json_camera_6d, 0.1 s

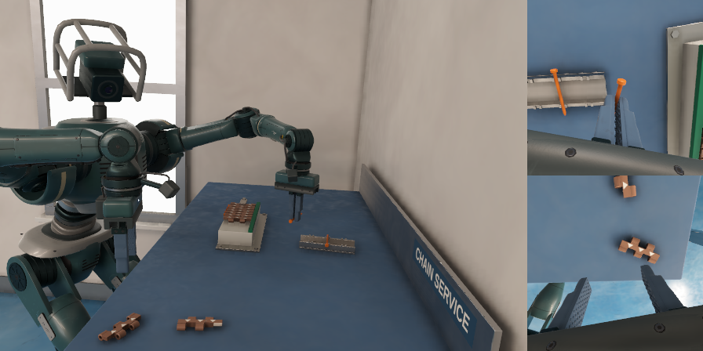R -249 148 763, -3 98 22, 13 22 -97, 64. L 86 111 1147, -3 97 23, -89 -13 43, 4. Base. Camera 446, 5 -97 -23
{"right": {"position": [-0.249, 0.148, 0.763], "rotation": [0.991, -0.003, 0.132, 0.130, 0.221, -0.967], "gripper": 0.064}, "left": {"position": [0.086, 0.111, 1.147], "rotation": [-0.450, 0.189, -0.873, -0.892, -0.134, 0.432], "gripper": 0.004}, "base": [0.000, 0.000, 0.000]}

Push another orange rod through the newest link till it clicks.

{"right": {"position": [-0.249, 0.148, 0.763], "rotation": [0.991, -0.002, 0.132, 0.130, 0.221, -0.967], "gripper": 0.064}, "left": {"position": [0.036, 0.095, 1.157], "rotation": [-0.659, 0.147, -0.738, -0.751, -0.184, 0.634], "gripper": 0.000}, "base": [0.000, 0.000, 0.000]}
